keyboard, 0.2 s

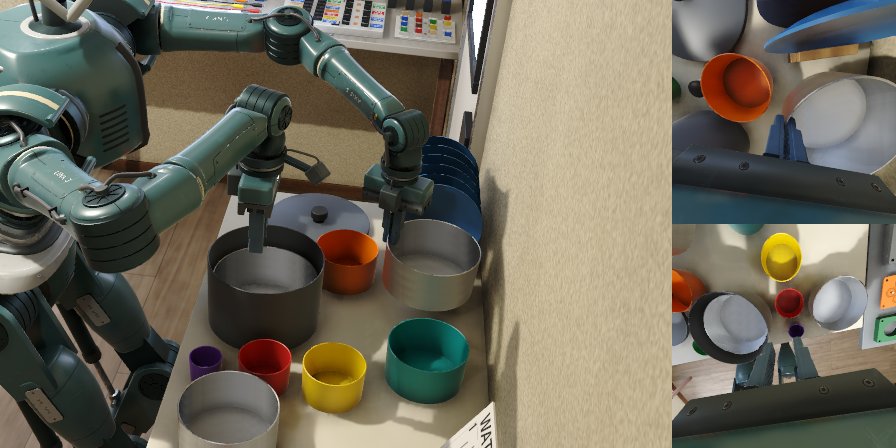R -49 814 1154, 0 100 0, -8 0 -100, 26. L 175 950 1379, 0 100 0, 90 0 -43, 4. Base. Camera 1081, 5 56 83, 100 -8 0

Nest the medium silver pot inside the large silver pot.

L> a19 r37 e8 x4
